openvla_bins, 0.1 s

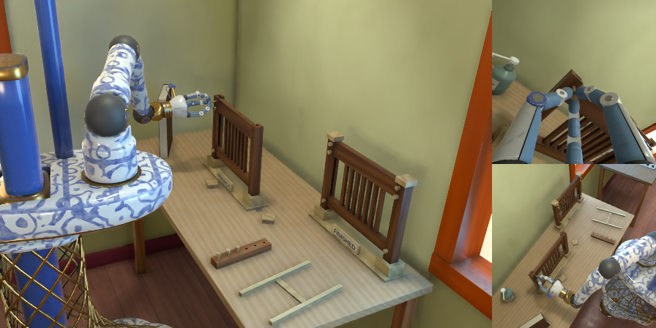R -148 -236 1961, 90 -21 38, 42 16 -89, 7, tips 0 -11 146, 10 6 146, -10 6 146. Base. Camera 1635, 4 -90 -44

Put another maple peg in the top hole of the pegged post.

129 128 128 128 128 128 5 128 128 128 128 128 128 128 128 128 128 128 128
